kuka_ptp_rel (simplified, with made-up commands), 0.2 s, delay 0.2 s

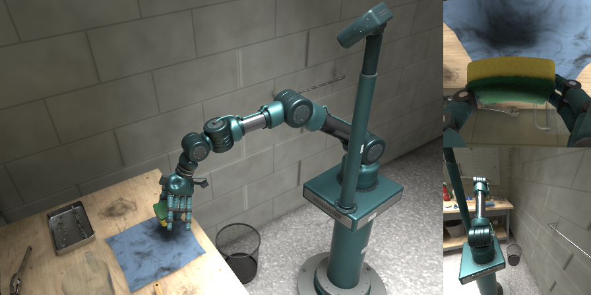R joints -80 48 54 0 47 -93, 163 836 1015, 9 51 -86, -99 13 -3, 77, tips 0 -52 144, 35 100 132, 12 44 146, -12 42 147, -35 101 130. Camera -678 1116 1826, 71 -43 -56, -56 -82 -7

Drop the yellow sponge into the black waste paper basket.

PTP_REL {A1 2.53, A2 -4.32, A3 7.42, A4 0.37, A5 -0.20, A6 -0.69}
GRIP(61.7)
